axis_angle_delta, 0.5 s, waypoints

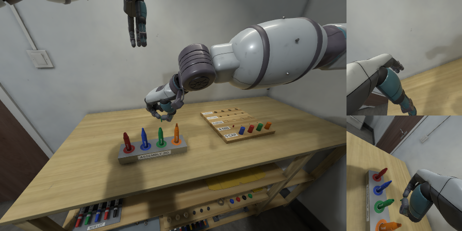R 644 -159 1009, 25 -15 -96, 79 61 11, 0, tips 24 44 133, 28 67 136, 9 55 82. L 819 -144 1276, 0 0 -100, -100 0 0, 119, tips 22 14 152, 30 -130 154, 6 -130 154. Base. Camera 257 -37 1262, 78 -36 -52, -41 -91 0

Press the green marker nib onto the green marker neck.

right position: 0.0 0.0 -0.3; rotation: 0.69 -0.52 0.50 0.3; thumb: 0.1 0.2 -0.1; index: 0.0 -0.2 -0.1; middle: 0.0 0.0 0.3
left position: 0.0 0.0 0.0
base: 0.0 0.0 0.0
